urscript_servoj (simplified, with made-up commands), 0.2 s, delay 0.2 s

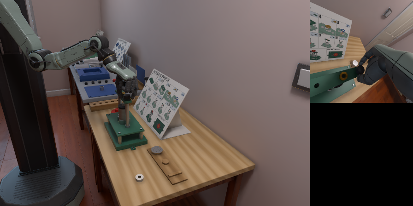R joints -51 27 87 -5 -77 4, 503 525 1012, 3 -2 -100, 70 72 1, 18, tips 12 30 149, 26 81 150, 8 54 79, -14 51 71. Torso joints 765. Base. Camera 1431 277 1397, -84 36 -40, 38 93 3
servoj([-0.8923, 0.4776, 1.5130, -0.0872, -1.3364, 0.0733])
rq_move(214)
set_thumb([0.012, 0.030, 0.149])
set_index([0.026, 0.081, 0.150])
set_middle([0.008, 0.054, 0.079])
set_ring([-0.014, 0.051, 0.071])
set_torso([0.765])
set_base([0.000, 0.000, 0.0000])

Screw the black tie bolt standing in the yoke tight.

rq_move(255)
set_thumb([0.005, 0.047, 0.148])
set_index([0.036, 0.065, 0.148])
set_middle([0.008, 0.054, 0.082])
set_ring([-0.014, 0.051, 0.073])
set_base([0.000, 0.000, -0.0002])
